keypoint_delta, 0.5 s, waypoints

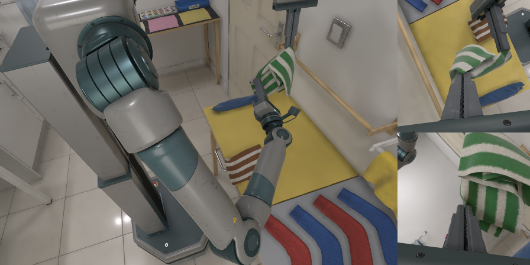R 175 549 683, -10 -15 98, 59 79 18, 2. L 284 442 744, 1 97 -25, -100 1 -1, 2. Base. Camera 1641, -7 77 63, 100 9 0

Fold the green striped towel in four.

R506461492494536505479534499 L513525513501496487510496490 B500500500
